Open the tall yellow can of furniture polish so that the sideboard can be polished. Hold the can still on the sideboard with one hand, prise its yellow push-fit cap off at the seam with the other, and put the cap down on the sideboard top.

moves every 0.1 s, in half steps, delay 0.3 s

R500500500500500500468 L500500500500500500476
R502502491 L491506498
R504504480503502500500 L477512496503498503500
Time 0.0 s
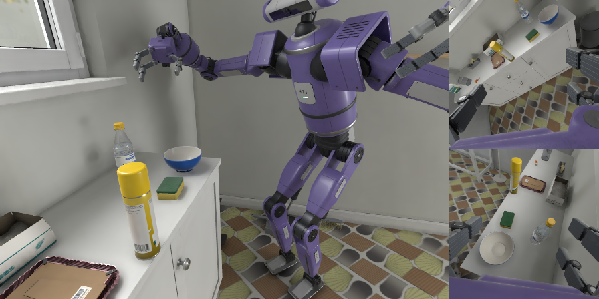C522 R440512466496560420400500504128e481514579 L585500371420558515541536583128e674535387

R505508460507506498500 L457524492506494505500
R509512440507508498500 L437536489508492506500
R515516423508510499500 L423544485509492508500
R515518416510510498500 L416548485511492509500
R514518412511512496500 L413550485511490509500
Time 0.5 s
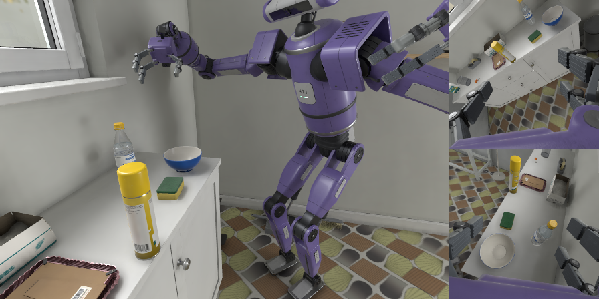C522 R441514458494564423400501508112e477512573 L576505369417555514537534586104e672538386

R515518411511512496500 L412550486508490509500
R518516410510510498500 L413550485508488509500
R516518412510510498500 L413550485509488511500
R516518412510512498500 L413548485511490509500
R516518412511512496500 L413548485511490509500
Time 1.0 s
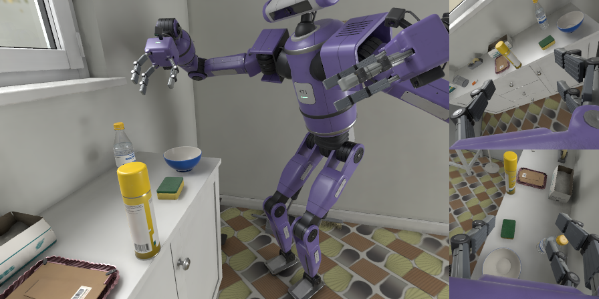C522 R446520431489573432402503519096e465512550 L549520365412546511526527593104e665544383

R515518411511512496500 L413550485509490511500
R516518412510512498500 L413550485509488511500
R516518412511510499500 L415550483511488509500
R516518412511510499500 L413550485511490509500
R516518412510512498500 L412550484511490509500
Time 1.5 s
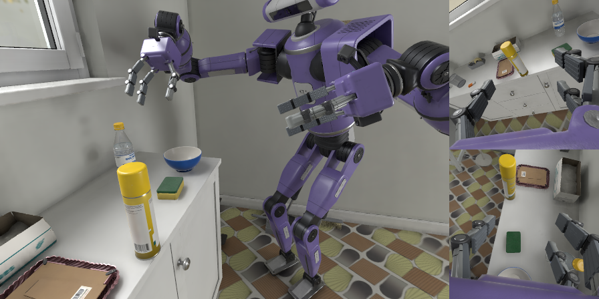C522 R449524409484579441405503530096e460511521 L526533361408538508516520597104e654550378

R516518412510512498500 L413550485509490508500
R516518412511512496500 L413550485509490508500
R516518412511510496500 L415550483511490509500
R515518413510510498500 L415550483511488509500
R514518418508510499500 L416550485511488509500
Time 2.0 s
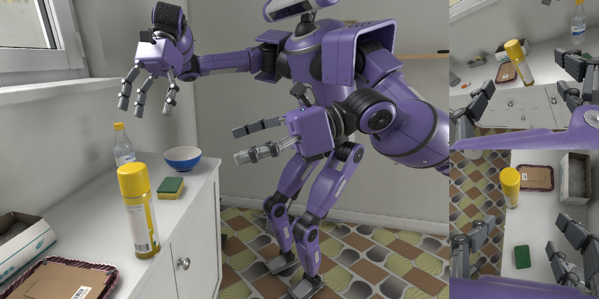C522 R454530381481587454409502541096e464507491 L499548356404529502505510599104e636561375

R514516428507510498500 L422544487509490508500
R512514439507508498500 L435538490508492506500
R509510455504506498500 L452528491506494505500
R506506471502504501500 L468518494
R502502486 L484510497502498501500
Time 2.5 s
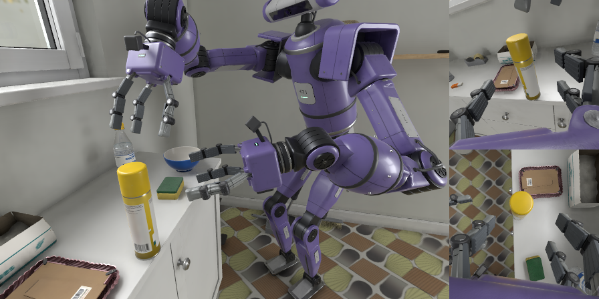C522 R458534361480591464413500549096e477501466 L479560353402522496497501600104e616573379

R501502496 L494504500
hold
hold
L498502499
R497506497 L493512499
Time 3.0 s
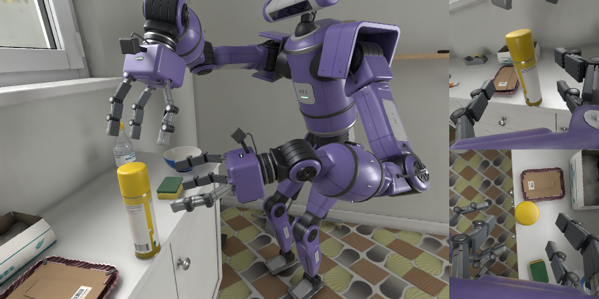C522 R458535358479591464413500550096e480500462 L475562352402521495495500600104e612574380

R494514495 L483526499
R489526491501500498500 L467542499
R487534487 L454552498
R486542486 L444554498
R487544484 L439548498
R489540485 L444536498
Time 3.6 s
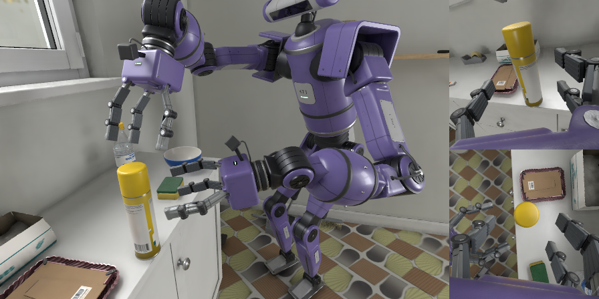C522 R456540356480591465413500550096e482502460 L468570352402520496495500600104e607576382

R492532488 L456526497500498500460
R495526491 L470516498500498500460
R495522491499500502460 L479510500498500499460
R498516493499500502460
R498510496500502500460 L498500499501500498460
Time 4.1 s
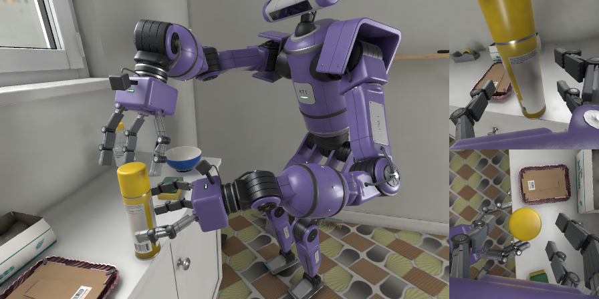C522 R454550353480591465413500550096e485505456 L455580351402520495495500600104e594577383

R498504499500500500460 L501500498501500498460
R500500500500500500460 L500500500500500500460
R499500502500500500460 L500500500500500500460
R498500499500500500460 L500500500500500500490
R500500500500500500460 L500500500500500500490
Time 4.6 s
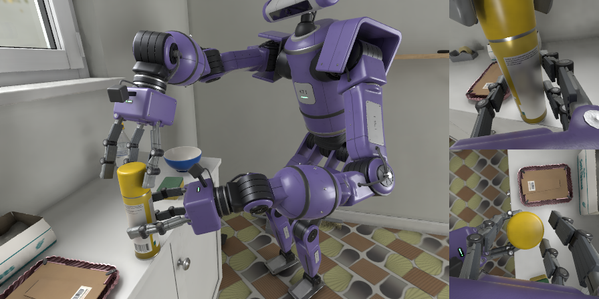C522 R453553352479591464413500550056e487506455 L453580351402521495495500600056e593576382

R499500502500500500460 L500500500499500502490
R499500502500500500490
R497500500500502500490
R497502500500502500490
hold
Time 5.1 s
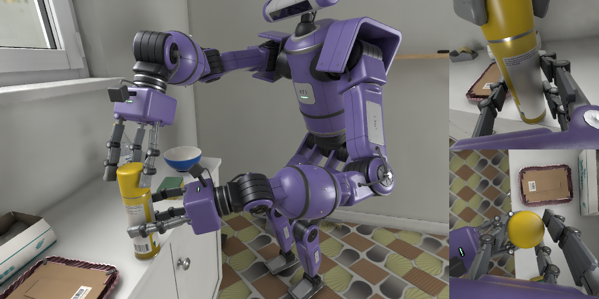C522 R453553352480591464413500549053e486506455 L453580351402521495495500600055e593576382

hold
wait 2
R497498500498500499500
R497494500497500495500
R497488500496500492500
R496484502496500492500
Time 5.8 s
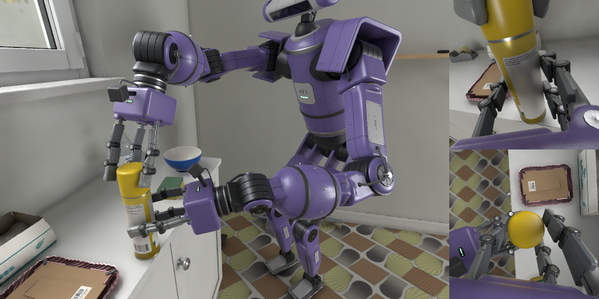C522 R453553352480591464413501550053e486506455 L453580351402521496496500600055e593576382

R500472500
R503466500500500503500 L500500500500500500500
R504458498502500507500
R504458498505500507500
R501468498505500507500
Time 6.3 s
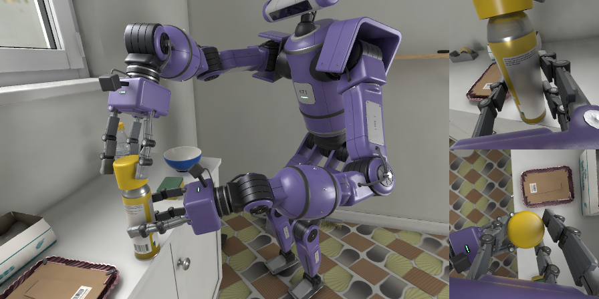C522 R452547352484591462414506550053e485503456 L453580351402521495495500600055e593576382

R503478497
hold
R500496500
hold
hold
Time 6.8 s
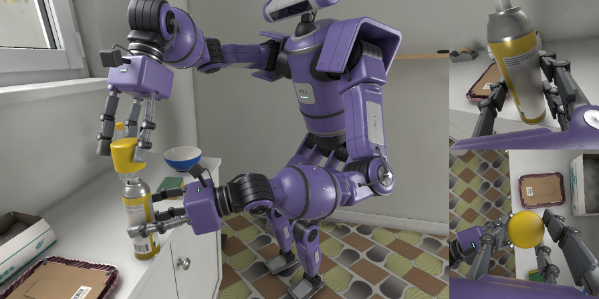C522 R453539352480591464413500550053e487498454 L453580351402521495495500600055e593576382

R488500511500502500500
R472498524500506500500
R454498540500508500500
R439500551500512500500
R431506560500514500500e463516544
R429516563500514500500e464522543
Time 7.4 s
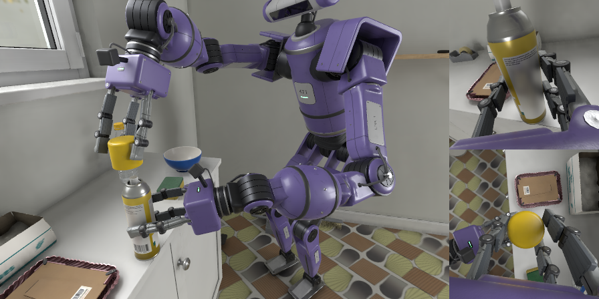C522 R449539355478591465415500552053e483499458 L453580351402521495495500600055e593576382

R433536558501514498500
R443556549500512500500
R460578535500508500500
R475590521500504500500
R488598508
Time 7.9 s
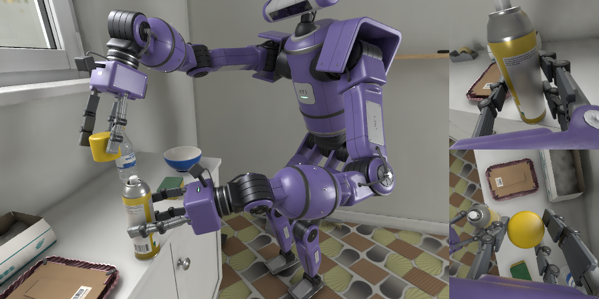C522 R429546373474591468423500564053e474505470 L453580351402521495495500600055e593576382

R497598503
R502596501
R500592500
R500582500
R501570498
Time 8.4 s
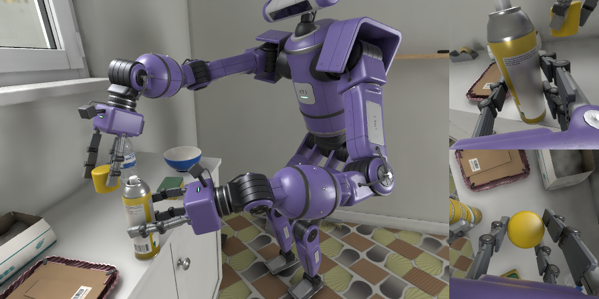C522 R425573376473591469424500565053e475519473 L453580351402521495495500600055e593576382

R500556500
R502546501
R500530500
R500520500
hold
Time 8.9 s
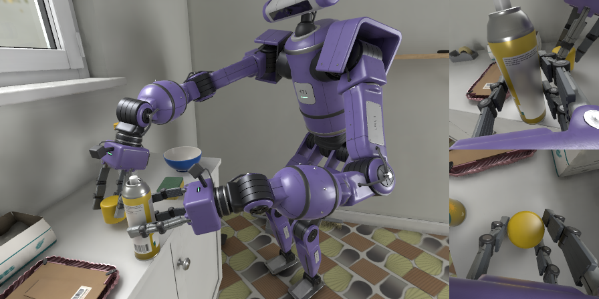C522 R425592376473591469424500565053e478527471 L453580351402521495495500600055e593576382

hold
R500504500
hold
R500504500500502500531 L500500500500500500539
hold
R500504500500500500500
hold
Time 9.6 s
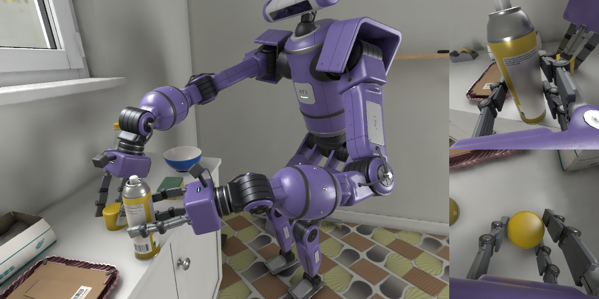C522 R425594376473591469425500566053e479527470 L453580351402521495495500600055e593576382

hold
hold
hold
hold
R502498501 L501500498
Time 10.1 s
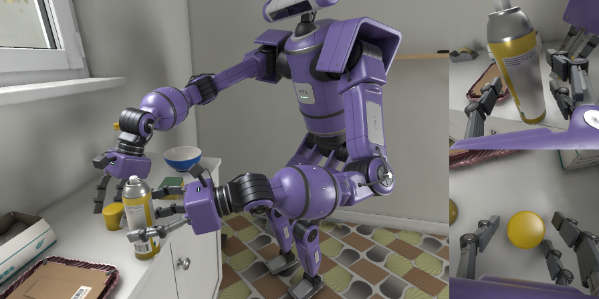C522 R425594376473591469425500566084e479528470 L453580351402521495495500600095e593576382

R505488504 L513498500
R508474509 L527494502
R513452516 L547486503
R518436523 L563480503
R522424526 L574474505
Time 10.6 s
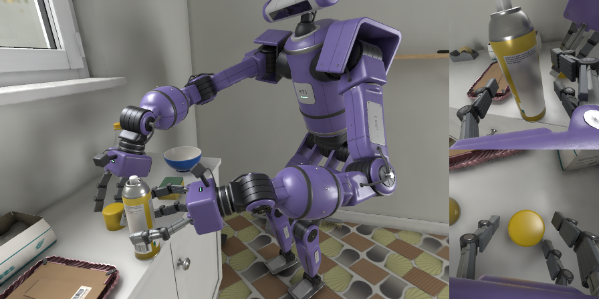C522 R426591377473591469425500566084e477527473 L456580351402521495495500600094e596577382

R524420528 L577468505
R523422525e479478535 L571466505
R520434522 L560466503
R514452517 L541474503
R508470509 L524484502
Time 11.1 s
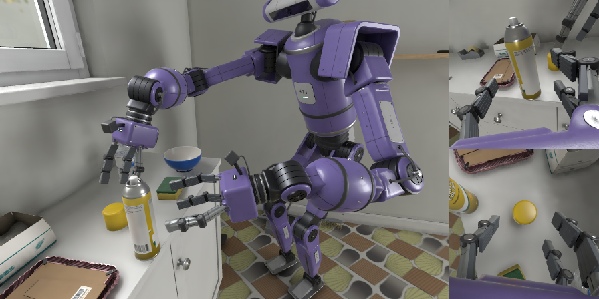C522 R432571384472591469425500566084e469521485 L476572352402521495495500600094e615576382

R502486504 L510492501
hold
hold
hold
L500500500
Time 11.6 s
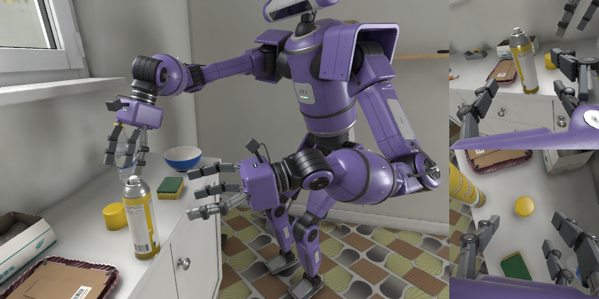C522 R434564386473591469425500566084e467519488 L483568353402521495495500600094e621574382

hold
hold
hold
hold
hold
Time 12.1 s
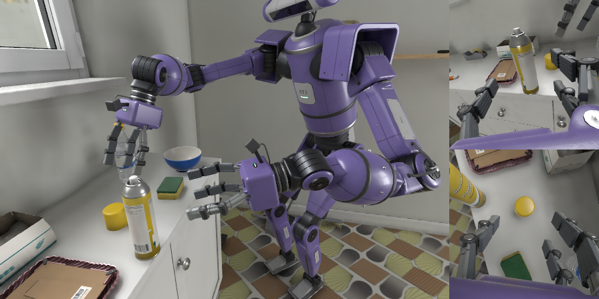C522 R434564386473591469425500566084e467519487 L483568353402521495495500600094e621574382

hold
hold
hold
hold
hold
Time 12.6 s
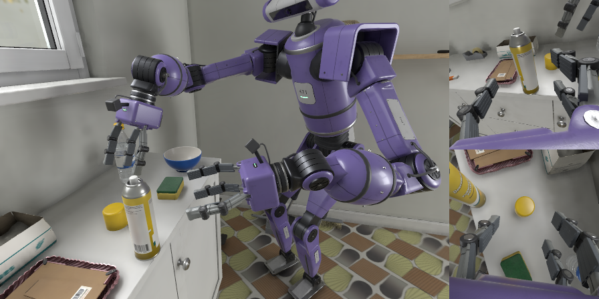C522 R434564386473591469425500566084e467519487 L483568353402521495495500600094e621574382

done
